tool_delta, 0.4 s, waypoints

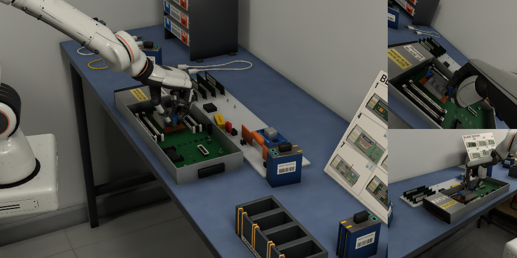R -79 859 1593, 8 99 7, 82 -11 57, 7, tips 17 53 176, 34 79 178, 8 83 178, -15 62 79, -31 59 72. Base. Camera 1805, -1 49 87, 100 2 0

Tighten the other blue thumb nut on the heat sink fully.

R500500500499498520493t513531488i497485494m500483492r500500500l501500501 B501500500
